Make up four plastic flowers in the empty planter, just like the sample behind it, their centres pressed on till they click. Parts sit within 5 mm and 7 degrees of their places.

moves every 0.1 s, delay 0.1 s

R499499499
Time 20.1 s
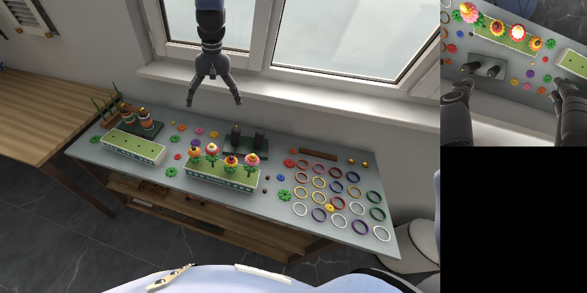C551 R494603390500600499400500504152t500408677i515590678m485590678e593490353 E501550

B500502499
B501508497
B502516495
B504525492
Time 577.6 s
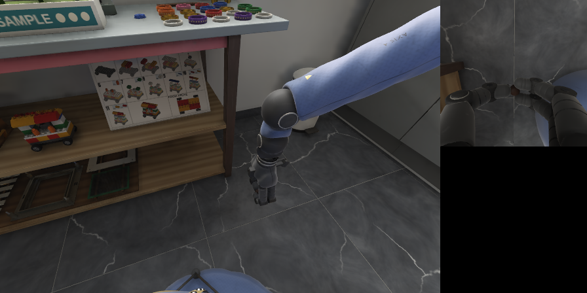C546 R533648336500600500525500403005t500484658i515510660m485513660e617500336 E510545

B468542573
B471539568
B472536564
B475533559
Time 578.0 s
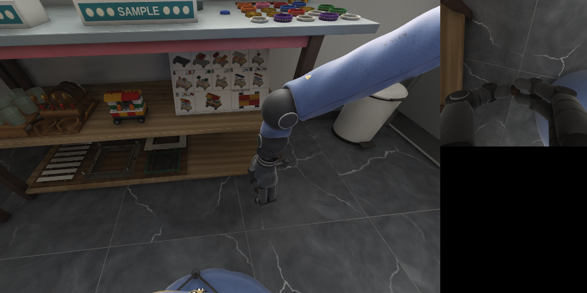C546 R533648336500600500525500403005t500484658i515510660m485513660e618500336 E510545

B478530553
B481527546
B483524540
B486520533
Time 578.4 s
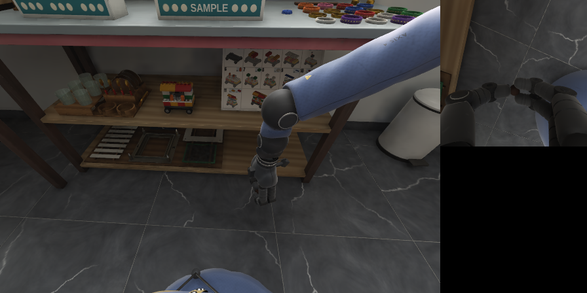C546 R533648336500600500525500403005t500484658i515510660m485513660e620500335 E510545

B489515527
B492511520
B495507513
hold
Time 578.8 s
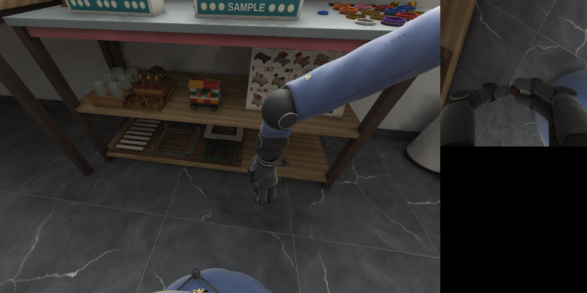C546 R533648336500600500525500403005t500484658i515510660m485513660e622500335 E510545

hold
hold
hold
R499496500
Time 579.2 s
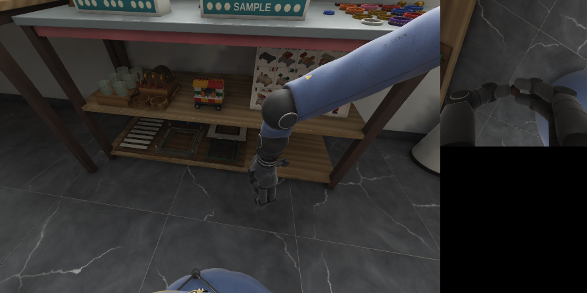C546 R533648336499600500525500403005t500484658i515510660m485513660e623500334 E510545

R499493500e500495500
R500489500e500491501
R500486500e501488501
R500483499e502487501
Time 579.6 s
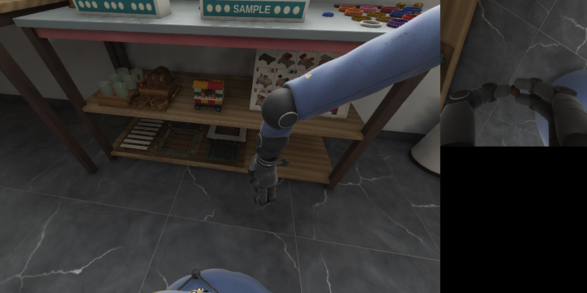C546 R533648336499600500525500403005t500484658i515510660m485513660e623499334 E510545

R500480499e501484500
R499476500e501479500
R499474500e501478499
R500471500e502476498
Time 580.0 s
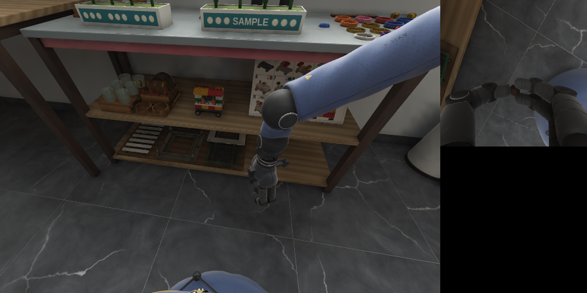C546 R533647336499600500525500403005t500484658i515510660m485513660e623499334 E510545

R500472499e502476498
R500474500e502477499
R499476500e501479500
R499476500e501479500
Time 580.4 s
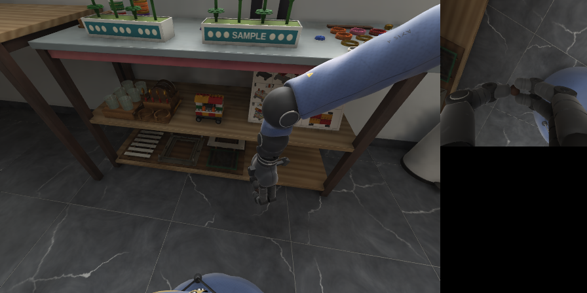C546 R533646336499600500525500403005t500484658i515510660m485513660e623498333 E510545

R500477499e501480500
R500476499e502479500
R500476500e501480500
R499476500e501479500
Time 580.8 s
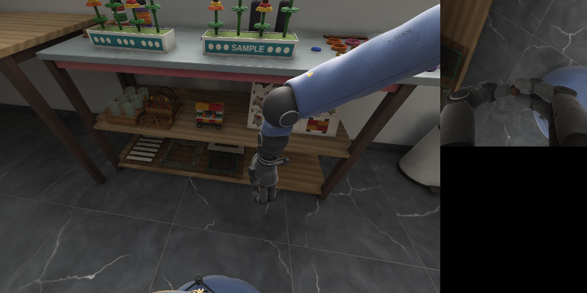C546 R533646336499600500525500403005t500484658i515510660m485513660e623498333 E510545

R499478500e501480500
R499479499e501481500
R500479499e502482500
R500476500e502480500
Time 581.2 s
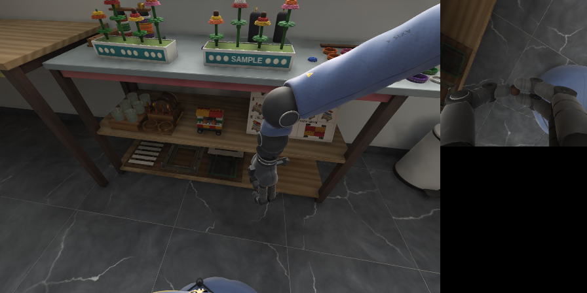C546 R533646336499600500525500403005t500484658i515510660m485513660e623498333 E510545

R499475500e502479500
R499474500e502478499
R500476499e501479500
R500476499e502479500
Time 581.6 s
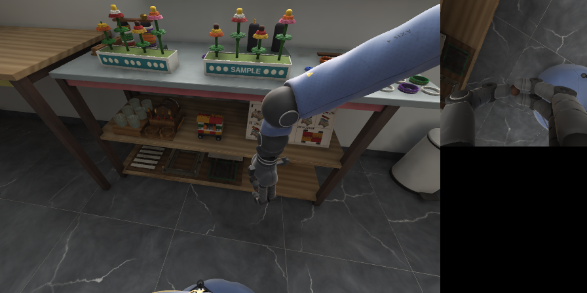C546 R533646336499600500525500403005t500484658i515510660m485513660e623498333 E510545

R499477500e501480501
R499476500t500503499i500497498e501479500
R499476499e501479499
R500477499e502480499
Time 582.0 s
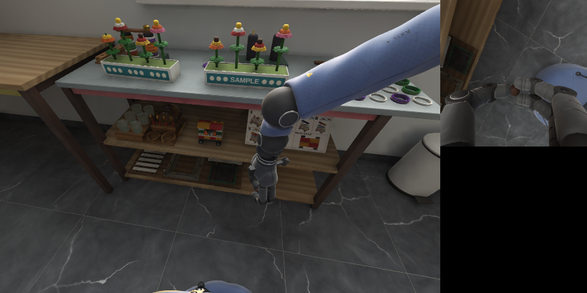C546 R533646336499600500525500403005t500484658i515510660m485513660e623498333 E510545

R500477500e502480500
R499476500e502479500
R499476499e501480500
R499477499e502480500
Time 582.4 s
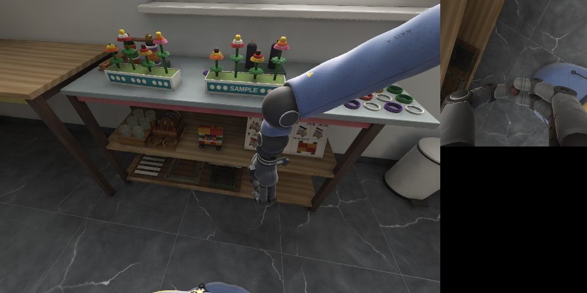C546 R533646336499600500525500403005t500484659i515510660m485513660e623498333 E510545

R499478500e502480500
R499476500e502479499
R500477499e502480500
R500476499e502480500
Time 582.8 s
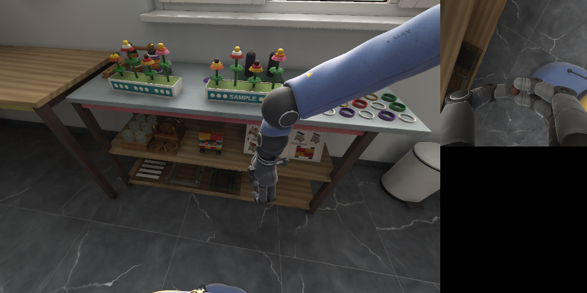C546 R533646336499600500525500403005t500484659i515510660m485513660e623498333 E510545

R499476500e502479500
R499476500e501479500
R499476499e502479500
R499477499e502479500
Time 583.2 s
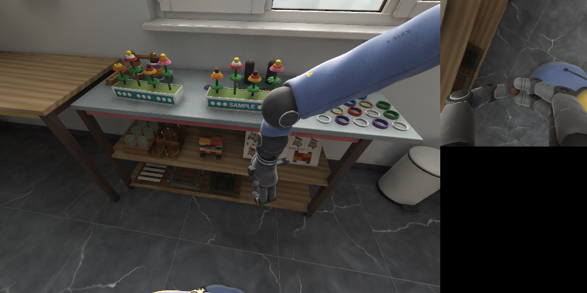C546 R533646336499600500525500403005t500484659i515510660m485513660e623498333 E510545

R499478499e501480501
R499481500e501483502
R499485500e502487501
R500489499e502491500
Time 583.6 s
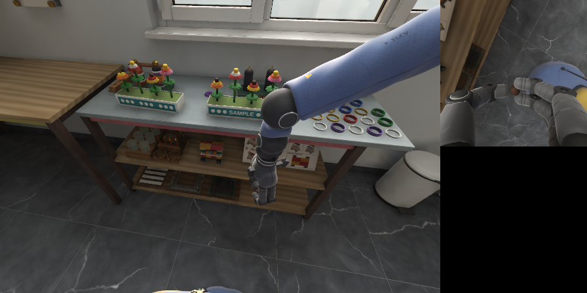C546 R533648336499600500525500403005t500484659i515510660m485513660e622500334 E510545

R500491499
hold
hold
hold
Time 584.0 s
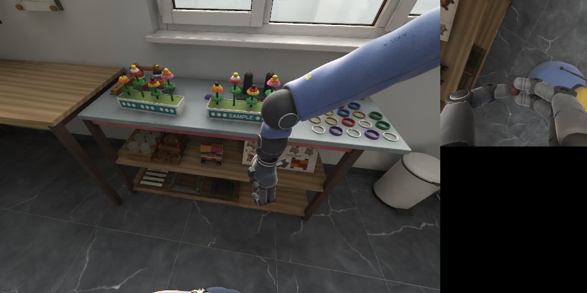C546 R533648336499600500525500403005t500484659i515510660m485513660e623500334 E510545

hold
R499497499
R499494499e501497500
R499491500e501494501
R499489500e502492501
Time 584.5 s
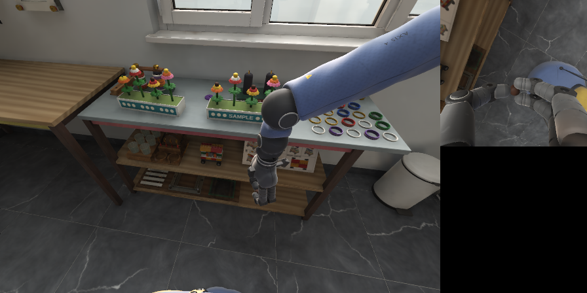C546 R533648336499600500525500403005t500484659i515510660m485513660e622500334 E510545

R499486499e502490500
R499482499e502485499
R499478499e502481499
R499476499e502479499
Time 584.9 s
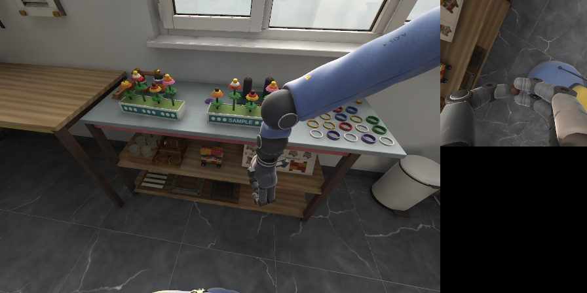C546 R533648336499600500525500403005t500484659i515510660m485513660e622500334 E510545

R499473500e503477498
R499470500e503475497
R499472499e503476498
R499475499e502478499
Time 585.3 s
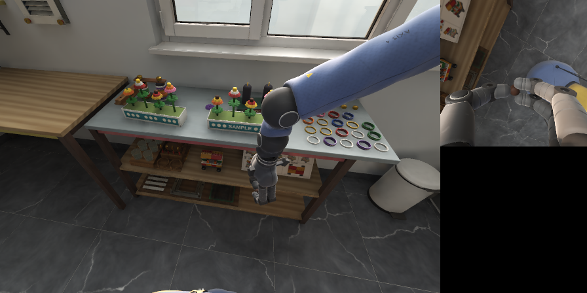C546 R533646336499600500525500403005t500484659i515510660m485513660e623499333 E510545

R499478499e502481500
R499475500i500498499e503479499
R499475500e503479499
R499475499e503479499
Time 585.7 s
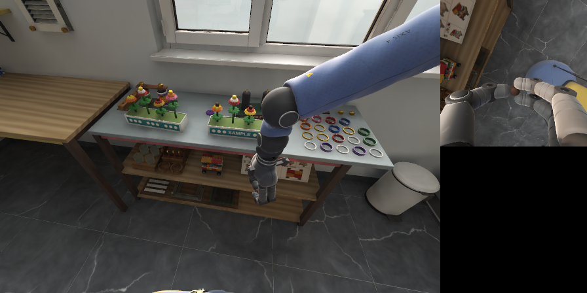C546 R533646336499600500525500403005t500484659i515510660m485513660e623499333 E510545

R499476499e502479499
R499478499e502480499
R499479500e502481499
R499479499e503482499
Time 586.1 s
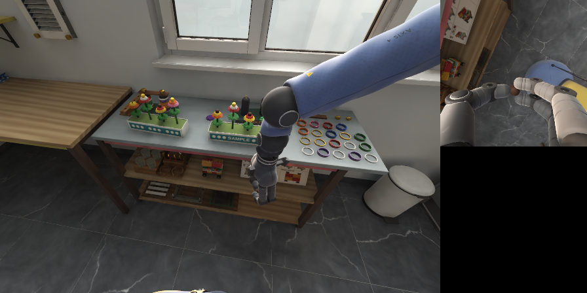C546 R533646336499600500525500403005t500484659i515510660m485513660e622499333 E510545

R499478499e503482499
R499478499e503482500
R499478499e502481500
R499477500e502479499
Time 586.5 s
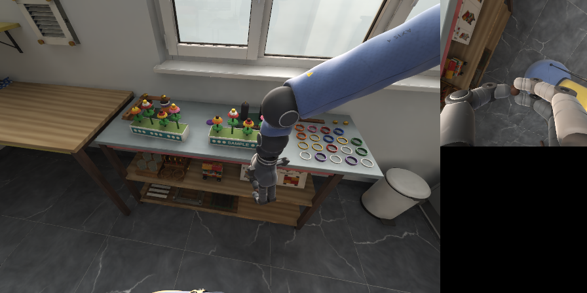C546 R533646336499600500525500403005t500484659i515510660m485513660e622500333 E510545

R499477499e503480499
R499477499e503481500
R499477499e503480500
R499475500e502478499
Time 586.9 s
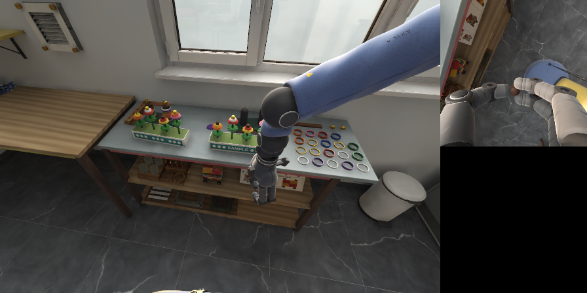C546 R533646336499600500525500403005t500484659i515510660m485513660e622499333 E510545

R499476499e502479499
R499477499e503480499
R499476499e503480499
R499475500e503479499
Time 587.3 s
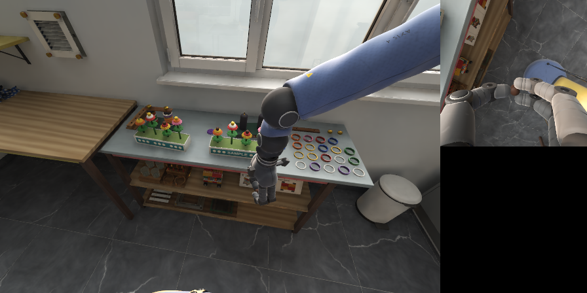C546 R533646336499600500525500403005t500484659i515510660m485513660e622499333 E510545

R499476499e502479499
R499477499e502479499
R499477499e503480499
R499476499e503480499
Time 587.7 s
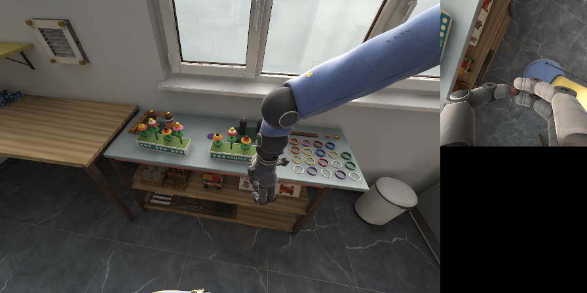C546 R533646336499600500525500403005t500484659i515510660m485513660e622499333 E510545

R499475499e503479499
R498476499e502479500
R498476499e502479500
R499475499e503479499
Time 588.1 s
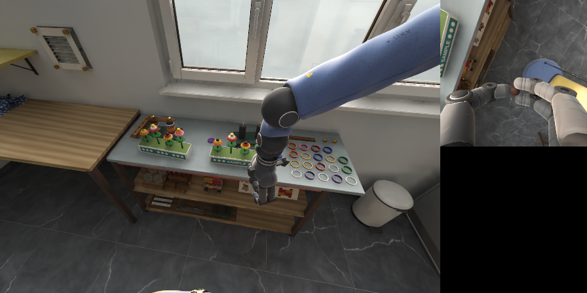C546 R532646336499600500525500403005t500484659i515510660m485513660e622499333 E510545

R499475499e503478499
R499476499e503479499
R499478499e502481500
R499481500e502483501
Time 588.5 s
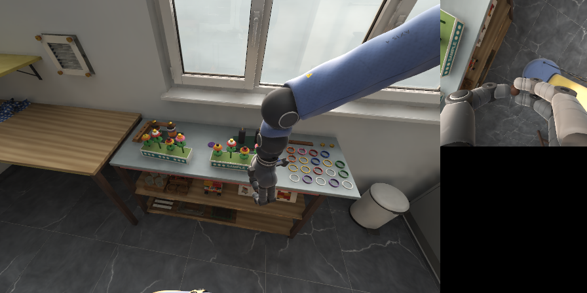C546 R533647336499600500525500403005t500484659i515510660m485513660e622500333 E510545

R498484499t500504498i500499500e502486501
R498487499e502490500
R499490499e503492498
Re503496498
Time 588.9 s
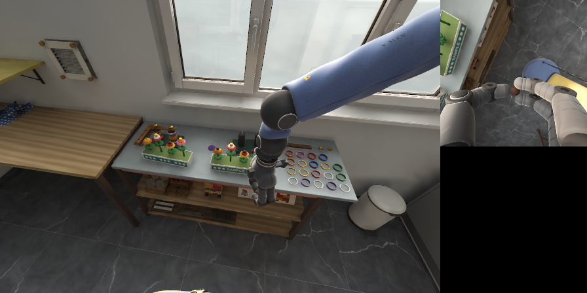C546 R533648336499600500525500403005t500484659i515510660m485513660e622500334 E510545

R499497499
hold
hold
B501502501
B504505501
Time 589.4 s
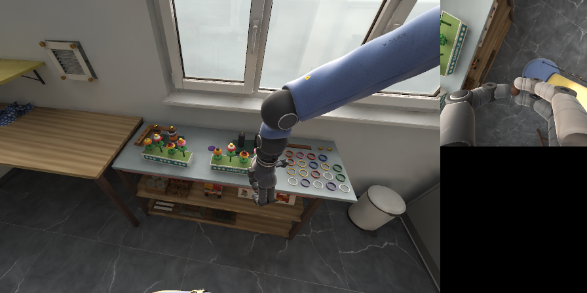C546 R532648336499600500525500403005t500484659i515510660m485513660e621500334 E510545

B508511500
B513517499
B518523500
B523529500
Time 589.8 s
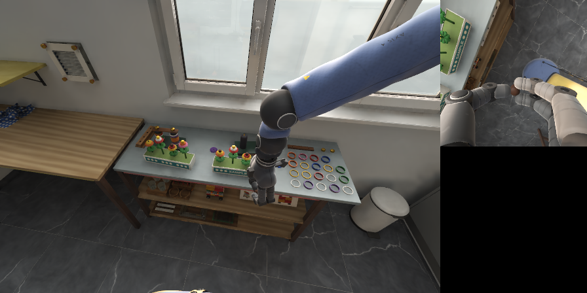C546 R532648337499600500525500403005t500484659i515510660m485513660e620500335 E510545

B527535500
B531540500
B534544500
B538549499
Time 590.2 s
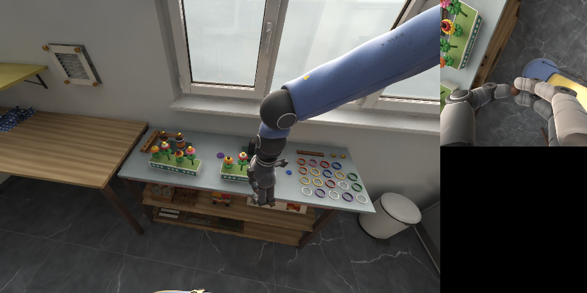C546 R532648336499600500525500403005t500484659i515510660m485513660e621500334 E510545

B540552500
B543555500
B544556500
B546559500
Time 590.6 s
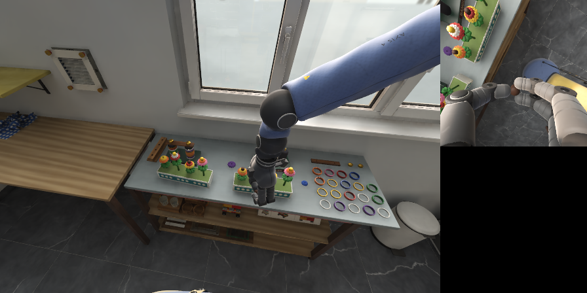C546 R532648336499600500525500403005t500484659i515510660m485513660e621500334 E510545

B545558500
B546560500
B544558500
B545558500
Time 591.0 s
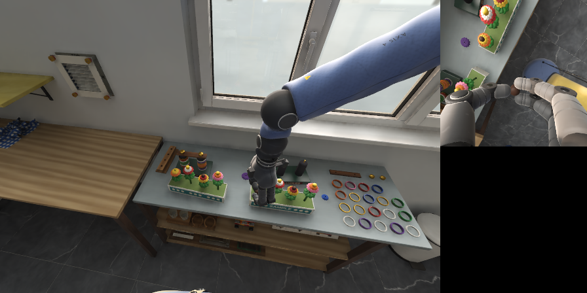C546 R533648336499600500525500403005t500484659i515510660m485513660e622500334 E510545

B542554500
B540552500
B537548499
B535545499
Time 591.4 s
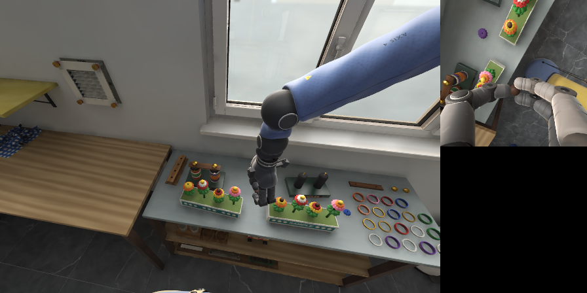C546 R533648335499600500525500403005t500484659i515510660m485513660e622500333 E510545

B531540500
B527534500
B523529500
B518524500
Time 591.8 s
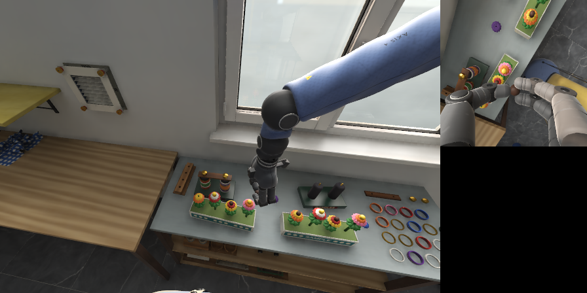C546 R533648335500600500525500403005t500484659i515510660m485513660e623500333 E510545

B514518500
B509511500
B504505500
hold
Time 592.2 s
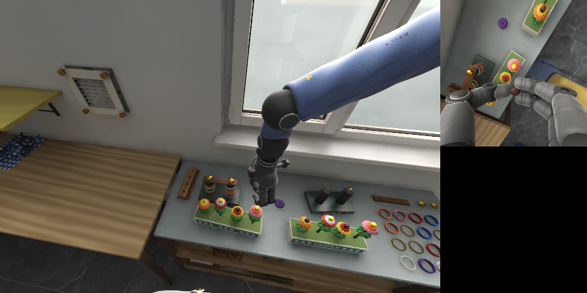C546 R533648335499600500525500403005t500484659i515510660m485513660e623500332 E510545

hold
hold
hold
R491501502
